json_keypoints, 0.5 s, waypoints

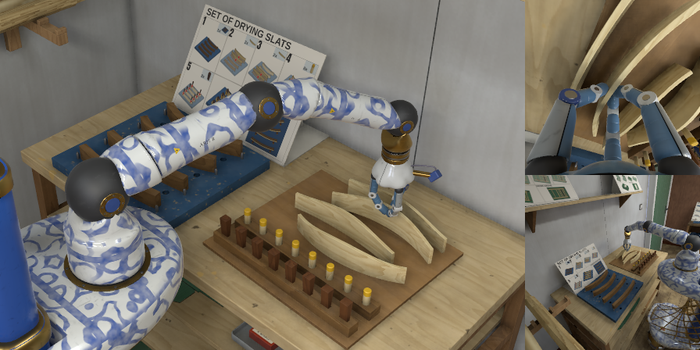R 675 -215 76, 5 1 -100, -100 4 -4, 4, tips 0 -16 147, 6 4 146, -5 4 146. Base. Camera -576 -957 1240, 59 53 -60, 68 -73 2
{"arm": {"points": [670.1, -216.6, 195.6, 687.4, -216.0, 76.2, 663.6, -215.0, 75.2], "thumb": [0.0, -15.5, 146.7], "index": [6.4, 4.1, 145.9], "middle": [-5.2, 4.1, 146.2]}, "base": [0.0, 0.0, 0.000]}

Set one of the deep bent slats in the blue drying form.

{"arm": {"points": [657.6, -185.2, 275.3, 671.8, -182.5, 155.8, 651.9, -184.3, 155.0], "thumb": [0.0, -6.5, 142.4], "index": [-3.5, -2.4, 139.1], "middle": [5.1, -2.8, 138.7]}, "base": [-0.1, 0.1, 0.000]}
